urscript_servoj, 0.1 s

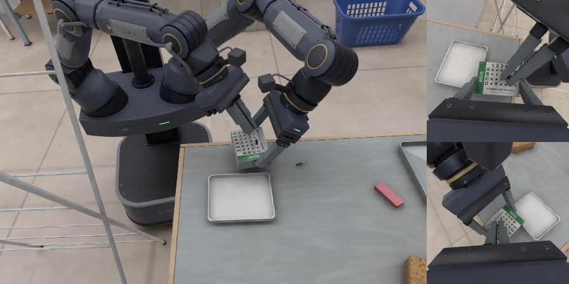R joints -52 58 -9 44 -5 56 -2, 545 273 937, 41 45 -80, 74 -67 0, 4. L joints 23 39 23 48 0 98 -97, 564 287 897, -2 -57 -82, -100 3 0, 89. Torso joints 301. Camera 1007 160 1417, -67 5 -74, 17 98 -8
servoj([-0.9032, 1.0043, -0.1588, 0.7720, -0.0903, 0.9738, -0.0335]) # right
rq_move(246) # right
servoj([0.4024, 0.6875, 0.3948, 0.8307, 0.0078, 1.7051, -1.6860]) # left
rq_move(48) # left
set_torso([0.301])

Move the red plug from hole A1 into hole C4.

servoj([-0.9023, 0.9997, -0.1591, 0.7989, -0.0913, 0.9509, -0.0327]) # right
rq_move(254) # right
servoj([0.4026, 0.6876, 0.3951, 0.8299, 0.0088, 1.7060, -1.6860]) # left
rq_move(70) # left
